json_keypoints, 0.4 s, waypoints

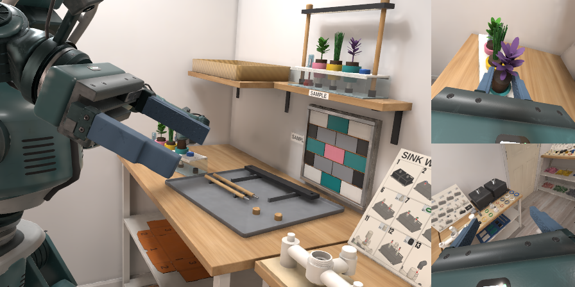R 480 -304 424, 91 7 -40, 8 -100 0, 110. L 57 907 130, -58 70 -43, 77 64 0, 38. Base. Camera 603 -657 517, -24 94 -24, 96 26 5
{"right": {"points": [370.4, -312.6, 472.1, 474.6, -239.0, 423.6, 485.1, -368.6, 423.7]}, "left": {"points": [126.5, 823.1, 181.4, 79.4, 925.1, 130.4, 35.0, 888.2, 130.2]}, "base": [0.0, 0.0, 0.000]}

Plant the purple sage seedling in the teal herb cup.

{"left": {"points": [125.8, 822.8, 154.1, 77.8, 923.9, 102.9, 35.4, 888.7, 102.7]}, "base": [-0.1, 0.2, 0.000]}
